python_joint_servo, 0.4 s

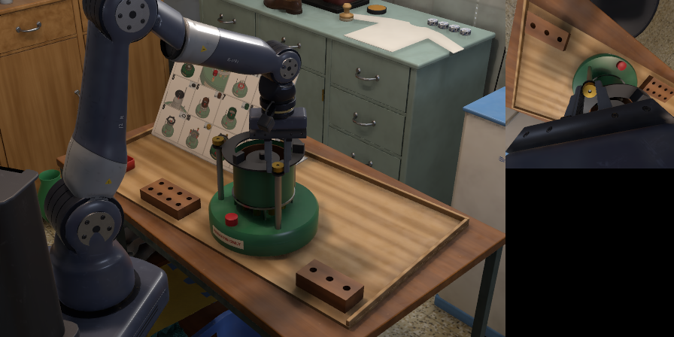R joints 39 22 91 0 67 122, 373 -259 224, -1 0 -100, -32 95 0, 24. Torso joints 505. Base. Camera -803 -616 946, 81 28 -51, 32 -95 -2
arm.servo_j([0.686, 0.389, 1.591, -0.008, 1.163, 2.135])
arm.gripper.move(0.024)
torso.move(0.505)
base.move(0.000, 0.000, 0.000)

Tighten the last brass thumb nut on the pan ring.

arm.servo_j([0.687, 0.386, 1.596, 0.001, 1.156, 2.847])
arm.gripper.move(0.038)
